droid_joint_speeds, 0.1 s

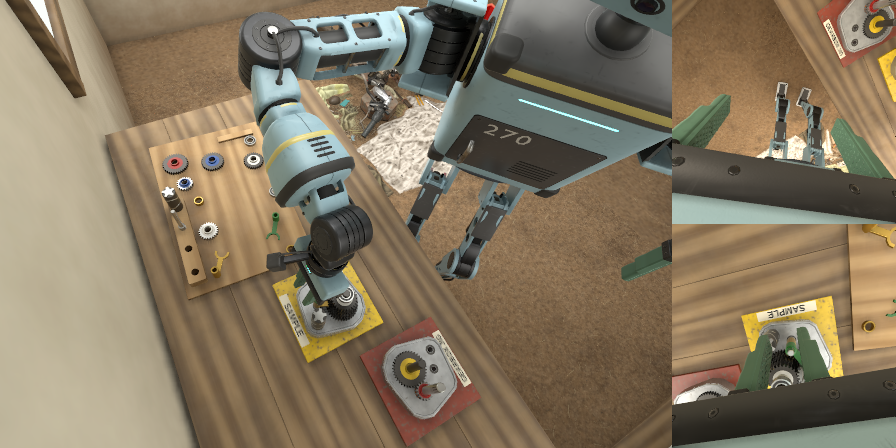R joints 121 52 -113 104 -103 76 96, 524 -326 952, 21 -18 -96, -67 -75 0, 29. L joints 119 40 -66 113 110 -114 79, 394 177 1181, 0 0 -100, 0 -100 0, 110. Torso joints 460. Base. Camera 724 -252 1624, -47 -9 -88, -34 93 9

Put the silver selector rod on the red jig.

[-0.02, 0.57, 0.04, -0.12, 0.20, -0.05, -0.76, 0.74, 0.00, 0.00, 0.00, 0.00, 0.00, 0.00, 0.00, 0.00, 0.000, 0.000, 0.000, 0.00]
